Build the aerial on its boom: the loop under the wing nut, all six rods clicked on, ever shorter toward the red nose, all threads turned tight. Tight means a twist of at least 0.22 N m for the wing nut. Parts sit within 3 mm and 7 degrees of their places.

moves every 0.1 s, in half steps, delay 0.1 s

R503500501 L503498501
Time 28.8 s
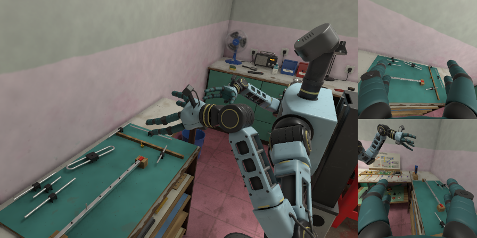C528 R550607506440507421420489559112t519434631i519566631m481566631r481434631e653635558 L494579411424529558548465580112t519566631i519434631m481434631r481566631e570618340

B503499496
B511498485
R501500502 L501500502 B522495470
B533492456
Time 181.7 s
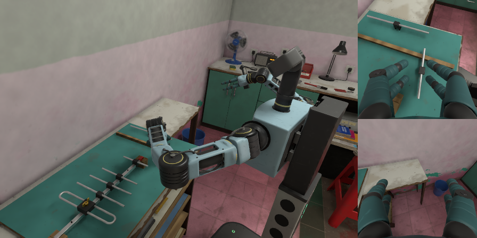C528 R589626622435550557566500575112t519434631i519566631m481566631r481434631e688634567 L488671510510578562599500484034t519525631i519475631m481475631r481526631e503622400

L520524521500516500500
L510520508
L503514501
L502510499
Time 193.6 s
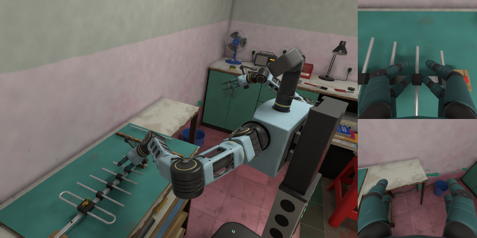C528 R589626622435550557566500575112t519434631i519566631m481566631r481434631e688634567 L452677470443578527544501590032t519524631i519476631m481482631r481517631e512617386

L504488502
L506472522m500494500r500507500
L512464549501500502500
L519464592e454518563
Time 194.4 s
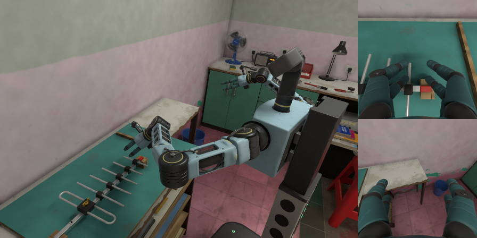C528 R589626622435550557566500575112t519434631i519566631m481566631r481434631e688634567 L456670494442577528544501590035t519526631i519475631m481475631r481525631e503622401

L535496668503500505500
L535498668503500505500
L535500668503500505500
L534502667506500506500
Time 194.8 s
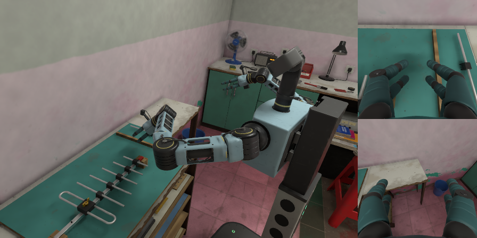C528 R589626622435550557566500575112t519434631i519566631m481566631r481434631e688634567 L462669524440575528543501590035t519526631i519475631m481474631r481525631e497628428

L534502662
L532504647506500506500
L528510626
L523516594
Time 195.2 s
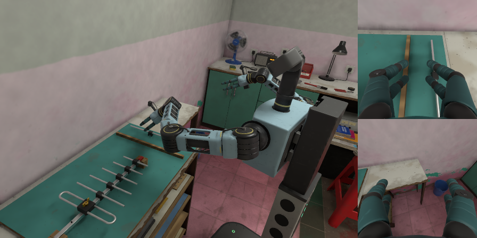C528 R589627622435550557566500575112t519434631i519566631m481566631r481434631e688634567 L467670552438573529543500590035t519526631i519475631m481474631r481525631e502629456

L515522563
L508526532
L503524512
L498520501
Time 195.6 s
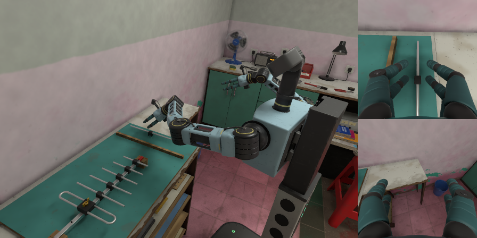C528 R589627622435550557566500575112t519434631i519566631m481566631r481434631e688634567 L470674563438573529543500590035t519526631i519475631m481474631r481525631e510630470

L499512498501500502500
hold
L501502497
hold
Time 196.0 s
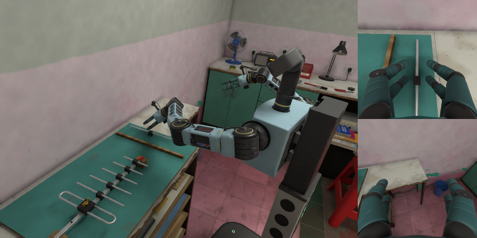C528 R589627622435550557566500575112t519434631i519566631m481566631r481434631e688634567 L469676564437572530543500590035t519526631i519475631m481474631r481525631e511631471

hold
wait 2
L501502497t500496500i500504500m500504500r500496500
L501506497t500492498i500511497m500512497r500489498
L500510496t500496500i500503500m500504500r500497500
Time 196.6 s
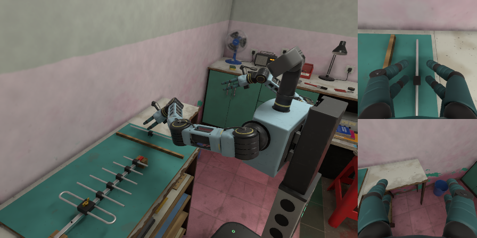C528 R589627622435550557566500575112t519434631i519566631m481566631r481434631e688634567 L469676564437572530543500590031t519524631i519476631m481476631r481524631e511631471

L501512494t500490497i500515495m500516495r500486496
L501516494t500501501i500497501m500497501r500502501
L501516494t500502501e501498502
L501518497e503496505
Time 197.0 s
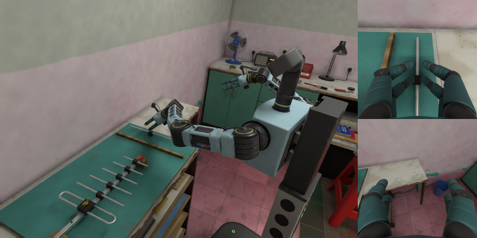C528 R589627622435550557566500575112t519434631i519566631m481566631r481434631e688634567 L469679563437572530543500590017t519518630i519484629m481485629r481516629e511632471

L500520496r500504501e502496503
L501524497e505502504
L500526496
L501520497
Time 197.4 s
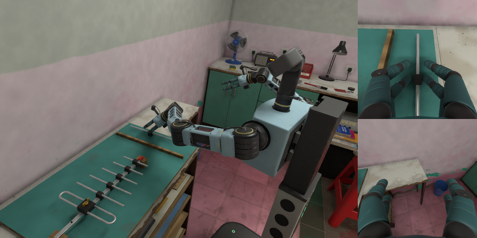C528 R589627622435550557566500575112t519434631i519566631m481566631r481434631e688634567 L469683563437572530543500590026t519521631i519479631m481479631r481521631e511631471

L501514497
hold
hold
hold
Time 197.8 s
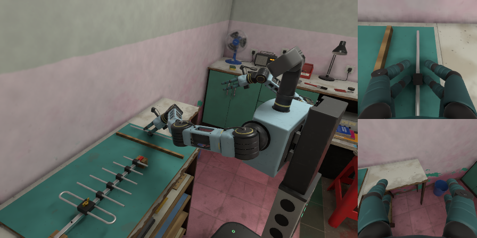C528 R589627622435550557566500575112t519434631i519566631m481566631r481434631e688634567 L469685563437572530543500590026t519521631i519479631m481479631r481521631e512633472

Lm500509500r500491500
Lm500514497r500486497
Lm500514497r500486497
Lm500516494r500484494
Lm500517493r500484493
Lm500516493r500484493
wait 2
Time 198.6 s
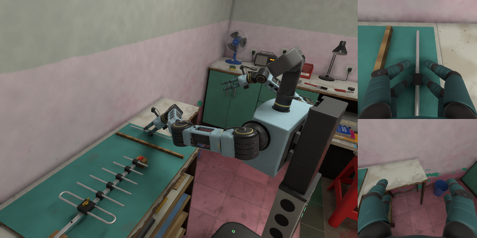C528 R589627622435550557566500575112t519434631i519566631m481566631r481434631e688634567 L469685563437572530543500590026t519521631i519479631m481485631r481515631e512633472

hold
L501490497
L501478497
L499454494
L497430488
L491404470
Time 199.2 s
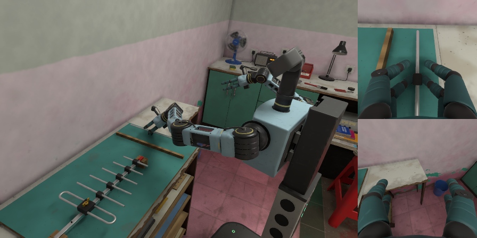C528 R589627622435550557566500575112t519434631i519566631m481566631r481434631e688634567 L469682563437572530543500590026t519521631i519479631m481485631r481515631e511631471

L485390448
L473392414
L464408384
L455434358
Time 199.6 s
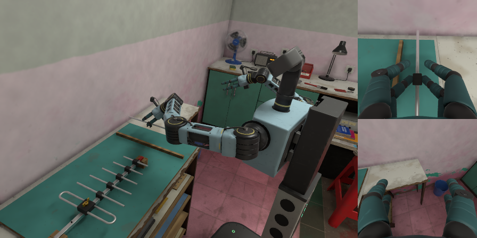C528 R589627622435550557566500575112t519434631i519566631m481566631r481434631e688634567 L467665556437572530543500590026t519521631i519479631m481485631r481515631e504624462

L451458347
L448476339
L449488337
L448496335499500498500
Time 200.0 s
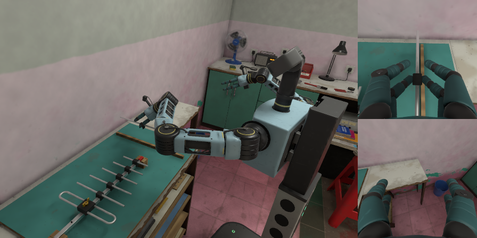C528 R589626622435550557566500575112t519434631i519566631m481566631r481434631e688634567 L459656531437571531543499590026t519521631i519479631m481485631r481515631e496621437

L448500335
L448500335
L450500334
L450500334
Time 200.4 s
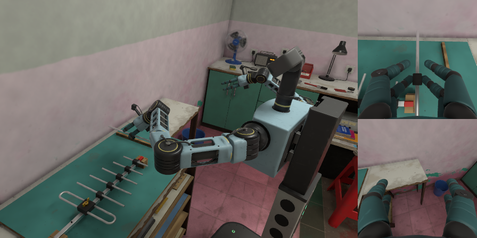C528 R589626622435550557566500575112t519434631i519566631m481566631r481434631e688634567 L450655502437572531544499590026t519521631i519479631m481485631r481515631e499619410

L450500334
L449500337
L449498337
L449498337
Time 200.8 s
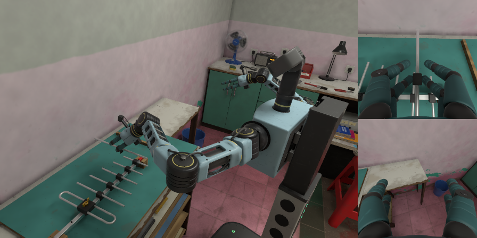C528 R589626622435550557566500575112t519434631i519566631m481566631r481434631e688634567 L441655474438572531544499590026t519521631i519479631m481485631r481515631e510616388

L450498338
L450500338
L450500338e551486461
L452502337498500501500e541498470
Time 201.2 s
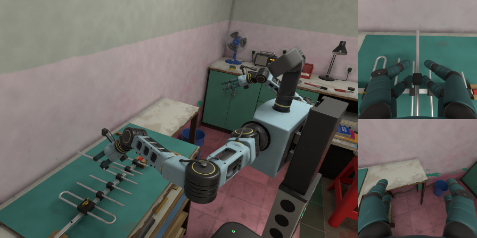C528 R589626622435550557566500575112t519434631i519566631m481566631r481434631e688634567 L432655446438572531544499590026t519521631i519479631m481485631r481515631e523611376

L450506338
L453518343
L455532354
L465546378
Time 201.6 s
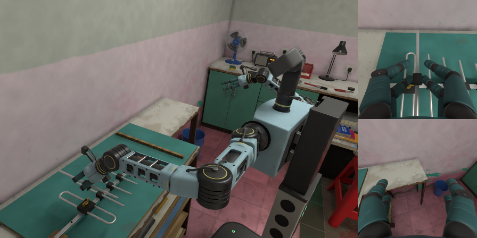C528 R589626622435550557566500575112t519434631i519566631m481566631r481434631e688633567 L424657417438572531544500590026t519521631i519479631m481485631r481515631e529611372

L473554406
L484556439
L492550465
L498538485
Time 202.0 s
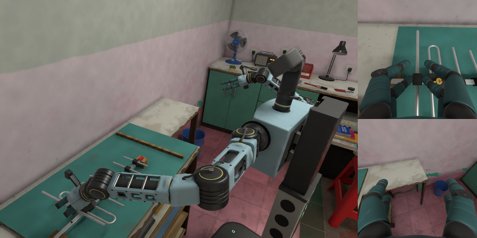C528 R588626622435550557566500575112t519434631i519566631m481566631r481434631e688633567 L418666399438572531544500590026t519521631i519479631m481485631r481515631e527612373

L501524494
L502512499
L502508499
hold
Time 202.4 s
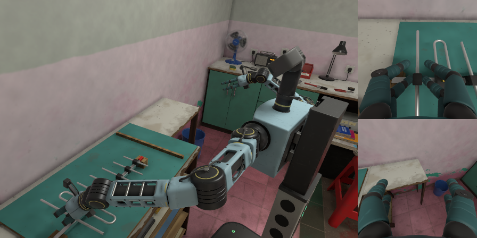C528 R588626622435550557566500575112t519434631i519566631m481566631r481434631e688633567 L417672397438572530544500590026t519521631i519479631m481485631r481515631e526613374

hold
hold
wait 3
L506496501
hold
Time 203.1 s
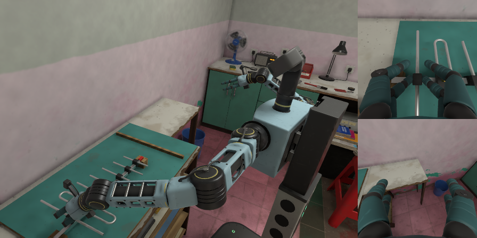C528 R588626622435550557566500575112t519434631i519566631m481566631r481434631e688633567 L417672397438572530544500590026t519521631i519479631m481485631r481515631e525613374

hold
L502498499500502500500
hold
hold
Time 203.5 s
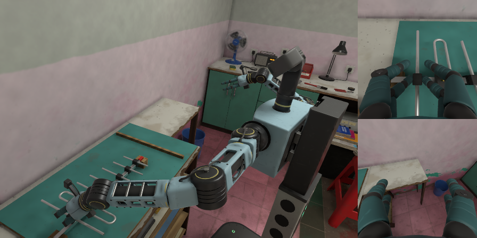C528 R589626622435550557566500575112t519434631i519566631m481566631r481434631e688633567 L418672398438572530544500590026t519521631i519479631m481485631r481515631e526613374

L503500501
L503502501
L503508501
L500512500
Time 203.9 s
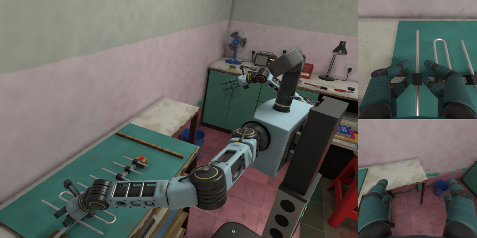C528 R588626622435550557566500575112t519434631i519566631m481566631r481434631e688633567 L418673398438572531544500590026t519521631i519479631m481485631r481515631e526613374

L500516500499500498500
L502518499
L503514501
L503508498
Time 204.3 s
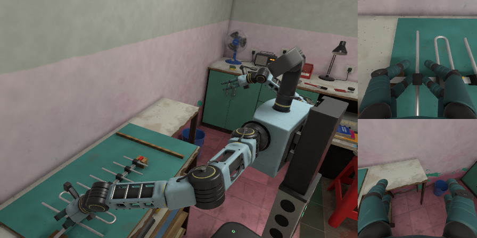C528 R588626622435550557566500575112t519434631i519566631m481566631r481434631e688633567 L417676398439573530544500590026t519521631i519479631m481485631r481515631e524614375

hold
L502500499
hold
hold
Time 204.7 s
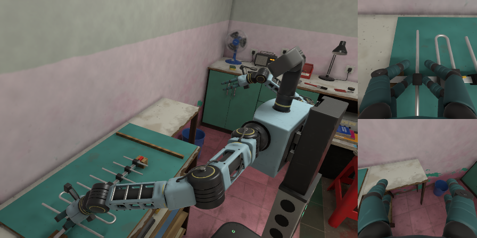C528 R589626622435550557566500575112t519434631i519566631m481566631r481434631e688633567 L417676398439573530544500590026t519521631i519479631m481485631r481515631e524614375

hold
Lm500512495r500488495
Lm500504499r500496499
Lt500501500i500499500m500499500r500501500
Lt500504500i500496500m500497500r500503500
Lt500502500i500499500m500497500
hold
L503494501m500496500r500504500
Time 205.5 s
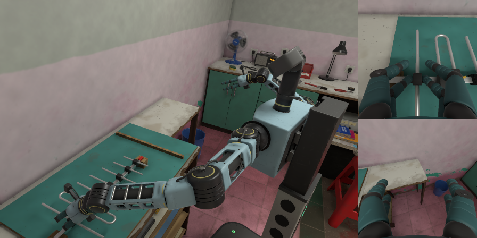C528 R588626622435550557566500575112t519434631i519566631m481566631r481434631e688633567 L417677398439573530544500590031t519524631i519476631m481482631r481518631e524614375

L503474501m500496500r500504500
L501454494m500496500r500504500
L494458478i500499500
L484478463
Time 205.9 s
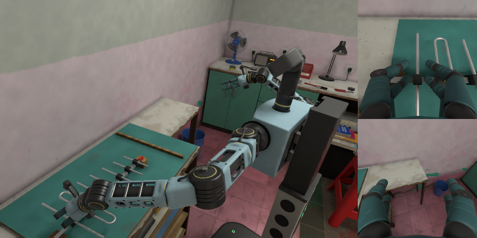C528 R589626622435550557566500575112t519434631i519566631m481566631r481434631e688633567 L417672397439573530544500590030t519523631i519477631m481478631r481522631e525613375

L485502467
L490518480r500501500
L499524494
L503524498
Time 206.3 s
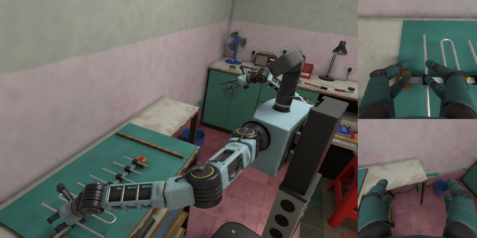C528 R588626622435550557566500575112t519434631i519566631m481566631r481434631e688633567 L415673392439573531545500589031t519523631i519476631m481477631r481523631e523614376

L504522500498500501500
L503518498r500501501
L502498496r500503502
L502480499r500504503
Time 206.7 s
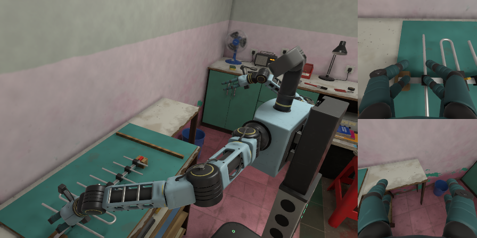C528 R589627622435550557566500575112t519434631i519566631m481566631r481434631e688633567 L415673393438572531544500590031t519523631i519476631m481477631r481520629e523614376

L510478517r500505502
L520482537r500502501
L519502535
L513518520r500499499
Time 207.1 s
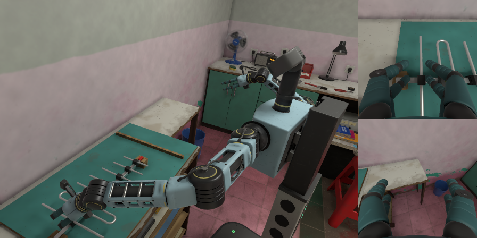C528 R588626622435550557566500575112t519434631i519566631m481566631r481434631e688633567 L417671396438573530544501590031t519523631i519476631m481477631r481525632e525613375

L503530505
L502532499
L502522496
hold
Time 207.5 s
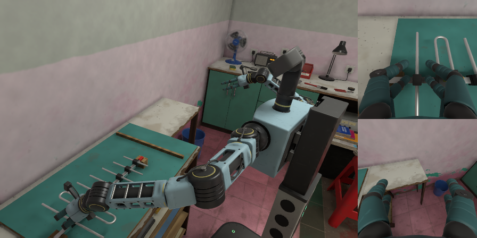C528 R588626622435550557566500575112t519434631i519566631m481566631r481434631e688633567 L417676398438573530545500590031t519523631i519476631m481477631r481523631e524613375

hold
hold
hold
Lm500509501r500491501
Lm500514497r500487497
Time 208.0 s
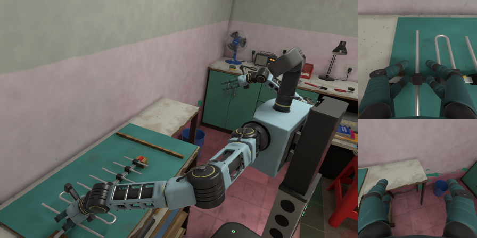C528 R588626622435550557566500575112t519434631i519566631m481566631r481434631e688633567 L417677398438573530545501590031t519523631i519476631m481477631r481523631e524613375

Lm500514497r500486497
Lm500515495r500485496
Lm500517493r500484494
Lr500484493
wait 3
L502494499
L502490499e502504496
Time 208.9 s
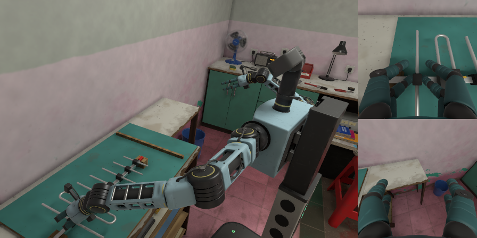C528 R588626622435550557566500575112t519434631i519566631m481566631r481434631e688633567 L417677398438573530545501590031t519523631i519476631m481485631r481515630e524613375

Le502504496
L503492501
L503494501
hold
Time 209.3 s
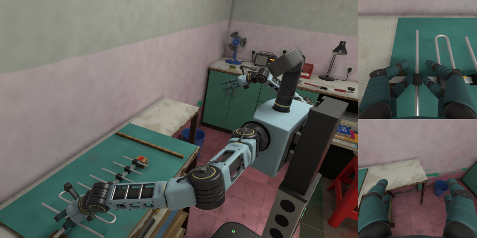C528 R588626622435550557566500575112t519434631i519566631m481566631r481434631e688634567 L417676398438573530545501590031t519523631i519476631m481485631r481515630e525614375

hold
L503498501m500508497r500492497
L503502501m500501500r500501500
L503504501t500502500i500498500m500498500r500502500
Lt500503500i500497500m500496500r500503500
L503496501t500502500i500499500
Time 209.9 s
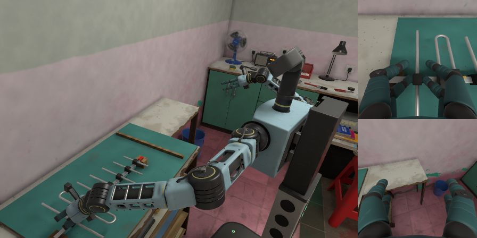C528 R588626622435550557566500575112t519434631i519566631m481566631r481434631e688634567 L417676398438573530545501590031t519524631i519476631m481483631r481517631e524614375

L503488498r500502500
L507464496m500494500r500506500
L513436494r500506500
L526406489m500495500
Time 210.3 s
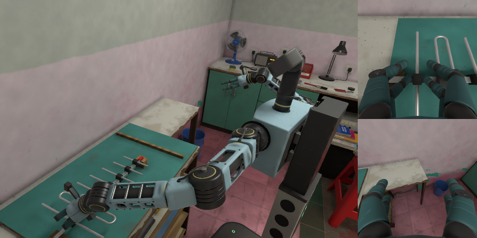C528 R588626622435550557566500575112t519434631i519566631m481566631r481434631e688633567 L418674398438573530545501590035t519526631i519475631m481480631r481520631e525613374

L534388484r500503500e544488473
L540388480
L538400481
L529426487
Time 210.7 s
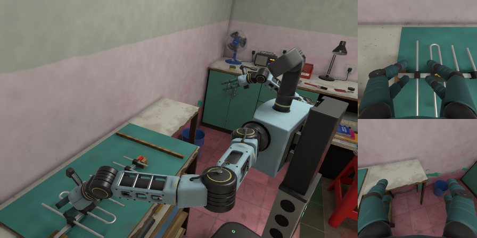C528 R589626622435550557566500575112t519434631i519566631m481566631r481434631e688634567 L423657395438573530544501590035t519526631i519475631m481475631r481525631e533611370

L518452491
L510474496
hold
hold
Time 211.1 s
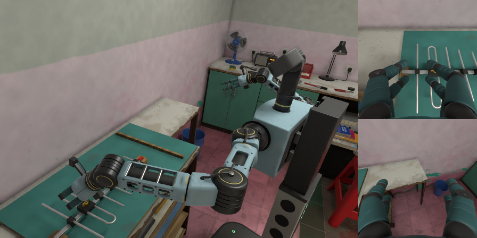C528 R589626622435550557566500575112t519434631i519566631m481566631r481434631e688633567 L426647393438573530544501590035t519526631i519475631m481475631r481525631e536609368

hold
hold
hold
hold
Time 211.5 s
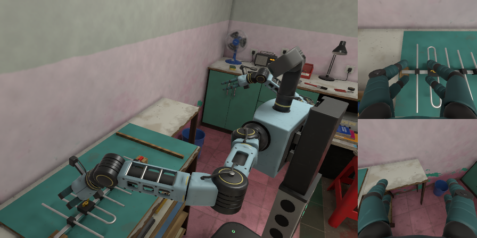C528 R589626622435550557566500575112t519434631i519566631m481566631r481434631e688633567 L426646393438573530544501590035t519526631i519475631m481475631r481525631e536609368

hold
hold
hold
hold
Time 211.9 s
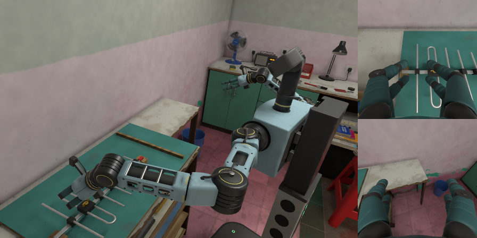C528 R589626622435550557566500575112t519434631i519566631m481566631r481434631e688633567 L426647393438573530545501590035t519526631i519475631m481475631r481525631e536609368

done
